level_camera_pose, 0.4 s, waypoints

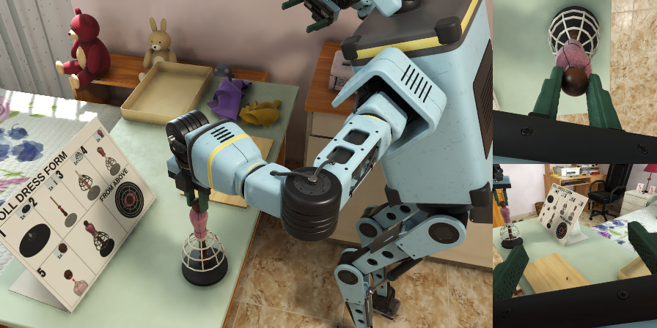R 146 642 1409, -81 7 -58, -58 -26 77, 110. L -124 801 780, 0 100 1, 83 0 -56, 27. Base. Camera 1040, -1 66 75, 100 2 0
R537660602419507442442474577110 L469700445500600501583500444027 B500500500

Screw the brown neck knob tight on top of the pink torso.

R536660602 L469701445501600500508500400021
